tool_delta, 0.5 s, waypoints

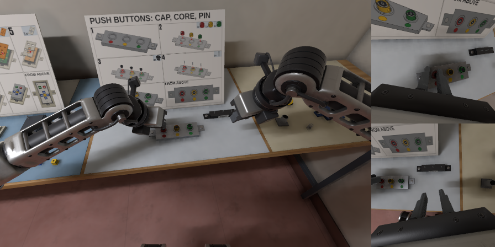R 150 347 318, -14 91 39, 94 0 34, 30. L -83 414 344, 29 85 44, 95 -20 -23, 18. Base. Head 0 50. Camera 446, 0 76 64, 100 0 0

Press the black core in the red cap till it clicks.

R501500501500500500500 L506502490501498500499 B500500500
